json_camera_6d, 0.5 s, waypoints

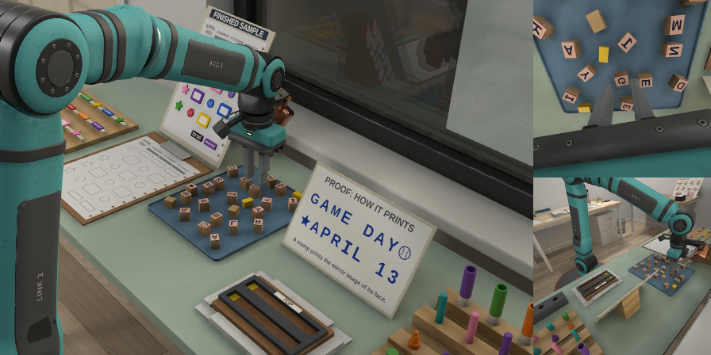R -22 -4 1415, -2 85 53, -78 -35 52, 25. Camera 1536, 2 -85 -53
{"arm": {"position": [-0.022, -0.004, 1.415], "rotation": [-0.625, 0.404, -0.667, -0.780, -0.345, 0.522], "gripper": 0.025}}

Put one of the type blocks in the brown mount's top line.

{"arm": {"position": [-0.021, 0.017, 1.428], "rotation": [-0.624, 0.404, -0.668, -0.781, -0.345, 0.521], "gripper": 0.025}}
